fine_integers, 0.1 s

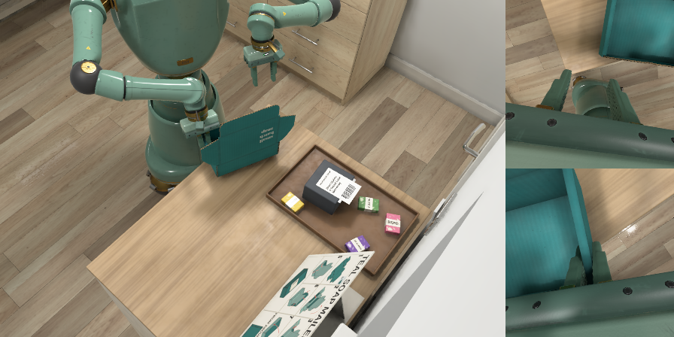R 528 -43 852, 40 3 -91, 8 -100 0, 9. L 427 191 991, 19 0 -98, 0 -100 0, 51. Base. Camera 1378 -238 2061, -51 21 -84, 36 93 2
52773,-4290,85232,-30535,-1199,-6470,887,42719,19082,99078,-31245,34,-2977,5053,0,0,0

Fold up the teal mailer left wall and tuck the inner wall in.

52848,-4297,85186,-30513,-1190,-6463,46,42811,19068,99027,-31248,36,-2966,5053,-633,4609,-729
